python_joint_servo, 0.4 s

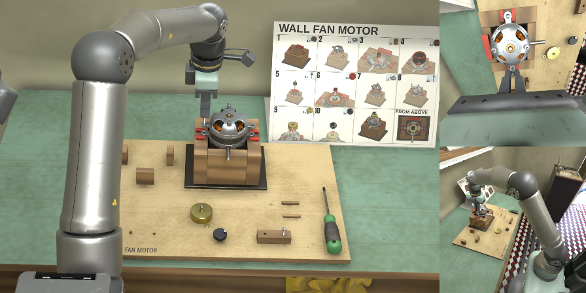R joints -2 33 -31 84 17 68 59, 574 -184 190, -1 0 -100, -100 0 1, 8. Torso joints 467. Base. Camera -701 -164 1191, 76 -3 -65, -1 -100 4
arm.servo_j([-0.029, 0.575, -0.534, 1.470, 0.302, 1.184, 1.022])
arm.gripper.move(0.008)
torso.move(0.467)
base.move(0.000, 0.000, 0.000)

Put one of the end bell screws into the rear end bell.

arm.servo_j([-0.025, 0.596, -0.525, 1.499, 0.313, 1.137, 1.012])
arm.gripper.move(0.000)
